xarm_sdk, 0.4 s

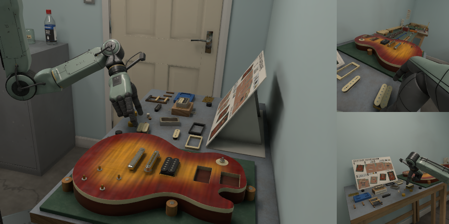R 422 -268 61, 34 -25 -91, -58 -81 1, 53, tips 19 7 149, 20 106 150, 8 53 90, -14 49 80. Base. Camera 8 -1155 498, 48 79 -39, 86 -50 5
arm.set_servo_cartesian([422.0, -267.9, 61.5, 179.5, -25.1, -35.4])
arm.set_gripper_position(390)
arm.move_thumb(19.5, 7.3, 148.8)
arm.move_index(19.7, 105.5, 150.0)
arm.move_middle(8.2, 52.8, 89.7)
arm.move_ring(-13.7, 48.6, 79.5)
base.move(0.0, 0.0, 0.0)

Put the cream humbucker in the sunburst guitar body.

arm.set_servo_cartesian([423.4, -269.8, 57.6, 179.8, -24.6, -35.6])
arm.move_thumb(19.5, 7.8, 148.7)
arm.move_index(19.8, 105.9, 150.0)
arm.move_middle(8.2, 52.8, 89.8)
arm.move_ring(-13.7, 48.6, 79.6)
